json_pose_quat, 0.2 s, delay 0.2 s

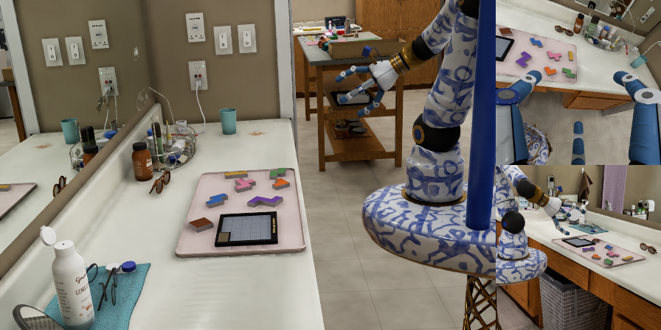R 325 -139 246, 82 17 -54, 12 -98 -13, 120, tips 0 -69 147, 58 34 148, -58 34 148. Base. Camera -143 1350 591, 45 -83 -33, -89 -46 -7
{"arm": {"position": [0.325, -0.139, 0.246], "rotation": [0.084, -0.878, -0.024, -0.471], "gripper": 0.120, "thumb": [0.000, -0.069, 0.147], "index": [0.058, 0.034, 0.148], "middle": [-0.058, 0.034, 0.148]}, "base": [0.000, 0.000, 0.000]}

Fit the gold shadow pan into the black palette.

{"arm": {"position": [0.434, -0.091, 0.194], "rotation": [0.031, -0.916, -0.035, -0.400], "gripper": 0.109, "thumb": [0.000, -0.062, 0.147], "index": [0.054, 0.031, 0.147], "middle": [-0.054, 0.031, 0.147]}}
